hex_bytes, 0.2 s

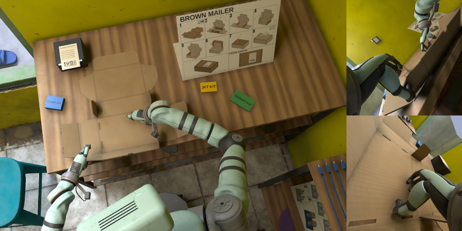R -119 1295 399, 3 100 -1, -95 3 32, 32, tips 13 9 91, 13 69 90, 6 37 62. L -310 1241 250, 16 81 57, -23 59 -78, 32, tips 13 -9 91, 13 -70 92, 5 -37 62. Base. Camera 1296, 1 95 31, 100 -2 0

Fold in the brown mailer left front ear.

7FE8068028008008009838008008007FF8018118008008007976EF8537E488B8AE99C800800800800800800800800800800800800
